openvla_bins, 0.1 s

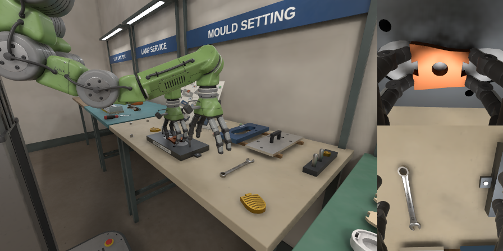R 65 53 599, 3 96 29, -60 -21 77, 126, tips 18 -74 147, 18 74 147, -18 74 147, -18 -74 147. L -61 58 825, 4 95 30, -62 -21 76, 59, tips 18 37 146, 18 -38 146, -18 -38 146, -18 37 146. Base. Camera 325, -3 -96 -29

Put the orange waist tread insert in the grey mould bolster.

128 128 128 128 128 128 255 128 128 128 128 128 128 128 128 128 128 128 128 128 129 129 128 128 128 89 128 132 130 128 122 130 128 122 130 128 134 130 128 128 128
